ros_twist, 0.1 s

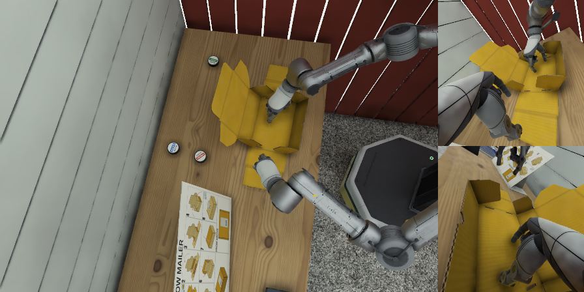R 713 155 17, 0 0 -100, 39 92 0, 48, tips 11 7 134, 16 94 134, 7 47 80, -11 43 71. L 650 424 116, 13 -12 -98, -77 61 -18, 44, tips 12 -9 133, 17 -92 133, 7 -47 81, -11 -44 71. Base. Camera 570 771 1388, 21 -27 -94, -89 -44 -7

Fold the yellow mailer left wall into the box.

right_twist: {linear: {x: 0.000, y: 0.000, z: 0.000}, angular: {x: 0.00, y: 0.00, z: 0.00}}
right_gripper: {position: 0.033}
right_thumb: {thumb_x: 0.000, thumb_y: 0.000, thumb_z: 0.000}
right_index: {index_x: 0.000, index_y: 0.000, index_z: 0.000}
right_middle: {middle_x: 0.000, middle_y: 0.000, middle_z: 0.000}
right_ring: {ring_x: 0.000, ring_y: 0.000, ring_z: 0.000}
left_twist: {linear: {x: -0.005, y: 0.050, z: -0.047}, angular: {x: 0.01, y: 0.05, z: 0.01}}
left_gripper: {position: 0.037}
left_thumb: {thumb_x: -0.016, thumb_y: -0.040, thumb_z: 0.041}
left_index: {index_x: 0.000, index_y: 0.039, index_z: 0.033}
left_middle: {middle_x: 0.002, middle_y: 0.000, middle_z: -0.014}
left_ring: {ring_x: 0.000, ring_y: 0.001, ring_z: -0.010}
cmd_vel: {linear: {x: 0.000, y: 0.000}, angular: {z: 0.00}}
